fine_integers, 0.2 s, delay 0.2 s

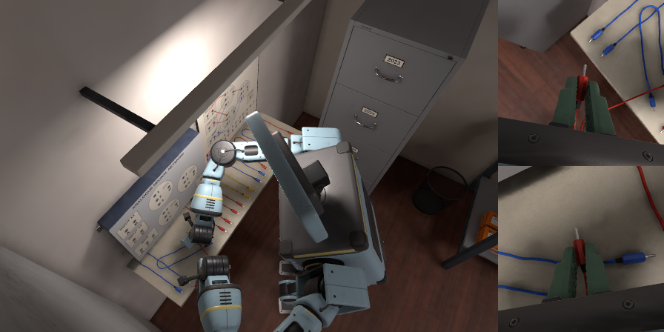R 541 -21 45, 35 -29 -89, -64 -77 -1, 11. L 461 206 193, 34 4 -94, 13 -99 0, 11. Base. Camera 290 449 1346, 1 -54 -84, -100 -3 1
54147,-2140,4498,27357,-9939,6660,1148,46095,20643,19315,-30657,-1933,-5446,1149,0,0,0

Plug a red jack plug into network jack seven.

52155,-6461,13061,28725,-8000,5880,4,47184,15574,22680,-30836,-1152,-5018,0,-15,-1,0
